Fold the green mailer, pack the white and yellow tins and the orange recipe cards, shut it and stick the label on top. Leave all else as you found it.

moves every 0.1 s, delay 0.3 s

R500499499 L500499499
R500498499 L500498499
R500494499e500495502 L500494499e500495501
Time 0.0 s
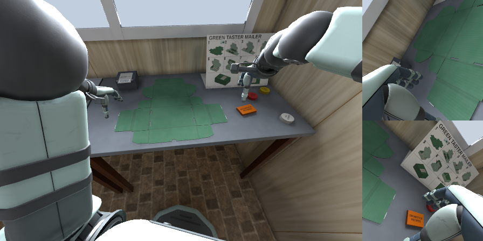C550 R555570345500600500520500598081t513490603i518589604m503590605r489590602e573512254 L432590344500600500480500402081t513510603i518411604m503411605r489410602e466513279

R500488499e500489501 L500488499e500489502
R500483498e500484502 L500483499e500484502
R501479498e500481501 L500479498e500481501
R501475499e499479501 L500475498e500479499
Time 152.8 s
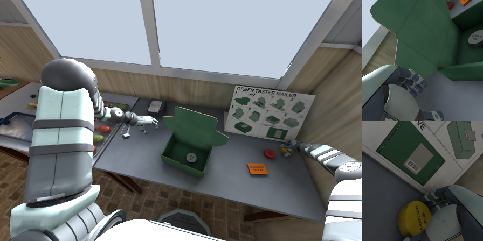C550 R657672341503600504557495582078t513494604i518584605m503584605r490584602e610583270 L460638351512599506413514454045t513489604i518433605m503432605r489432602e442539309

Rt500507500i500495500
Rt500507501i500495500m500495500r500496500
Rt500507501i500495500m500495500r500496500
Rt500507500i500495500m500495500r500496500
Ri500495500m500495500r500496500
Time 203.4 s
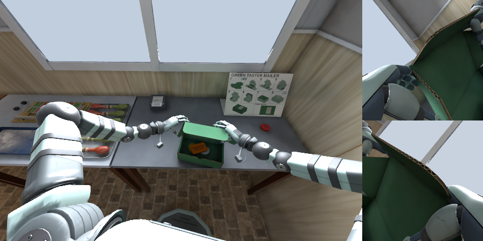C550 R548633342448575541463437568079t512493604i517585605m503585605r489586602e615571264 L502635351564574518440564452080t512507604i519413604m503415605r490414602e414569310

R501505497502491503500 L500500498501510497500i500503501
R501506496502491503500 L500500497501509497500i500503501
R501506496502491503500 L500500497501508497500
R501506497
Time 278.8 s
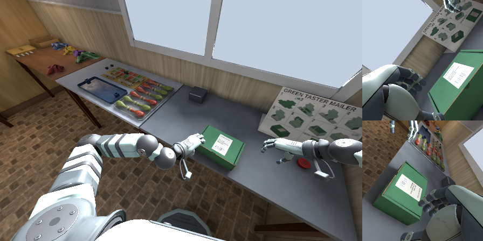C549 R593622307490600501436493576051t512508605i518571606m503571605r489572602e606528241 L519630320531590530435543437052t512493604i517428605m503428605r490428602e419605307

hold
hold
hold
hold
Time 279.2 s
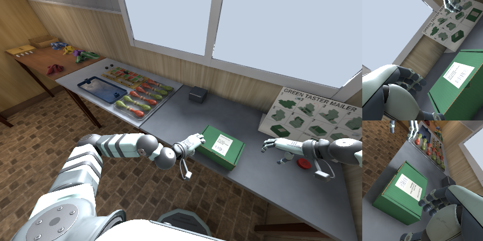C550 R593622307490600501436493576052t513507605i518572606m503572605r489572602e606527240 L519630320531590529435543437052t512493604i517428605m503428605r490428602e419605306

hold
hold
hold
hold
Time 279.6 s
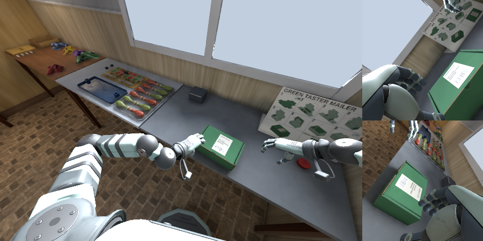C550 R593622307490600501436493576052t513507605i518572606m503572605r489572602e606527240 L519630320531590529435543437052t512493604i517428605m503428605r490428602e419605307

hold
hold
hold
hold
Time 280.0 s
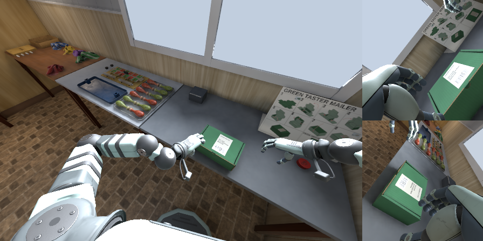C550 R593622307490600501436493576052t513507605i518572606m503572605r489572602e606527240 L519630320531590529435543437052t512493604i517428605m503428605r490428602e419605307

done
